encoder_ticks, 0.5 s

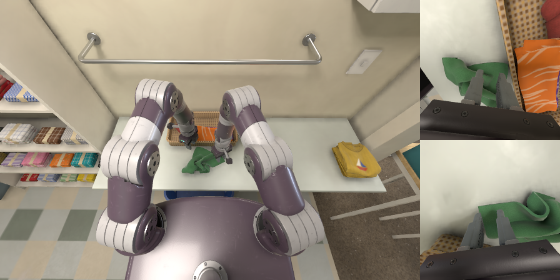R joints -20 66 0 103 -1 10 -9, 426 -57 46, 0 0 -100, -50 86 0, 27. L joints -12 45 25 86 0 23 -105, 471 103 110, 2 0 -100, 89 -46 2, 27. Torso joints 812. Base. Head 0 57. Camera 13 1 874, 54 0 -84, 0 -100 0
1821,2801,2050,3224,2032,2164,1947,27,1913,2563,2328,3031,2048,2306,850,27,812,0,0,2048,2049,2701

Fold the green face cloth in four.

1821,2823,2050,3202,2050,2172,1943,27,1911,2566,2328,3029,2042,2310,850,27,812,0,0,2048,2049,2701
